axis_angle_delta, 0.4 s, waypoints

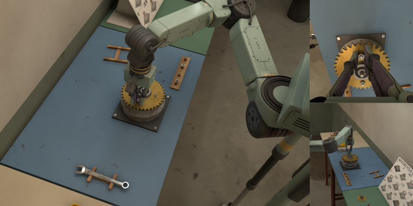R 620 55 108, 0 0 -100, 99 10 0, 12. Base. Camera 337 621 903, 23 -57 -79, -89 -46 8

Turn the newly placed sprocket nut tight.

position: -0.2 -0.1 0.0; rotation: 0.00 -0.01 1.00 29.7; gripper: 2.7
base: 0.0 0.0 0.0
